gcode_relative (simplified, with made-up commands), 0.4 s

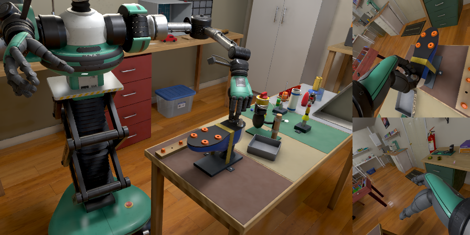R 527 -187 409, 63 56 -54, 70 -72 6, 96, tips 15 -12 123, 21 106 124, 4 106 125, -13 107 122, -28 104 102. L 487 396 172, -2 0 -100, -87 50 2, 21, tips 15 -29 124, 24 -65 126, 6 -64 125, -10 -41 64, -22 -40 59. Base. Camera 1136 -254 614, -75 47 -46, 51 86 5

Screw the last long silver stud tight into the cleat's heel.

T2 G91 G1 X0.9 Y-1.0 Z0.1 A0.3 B-0.3 C38.5 S20.7
T2 M100 (ring) 0.0 1.0 1.3
T2 M100 (little) 0.6 1.1 1.3
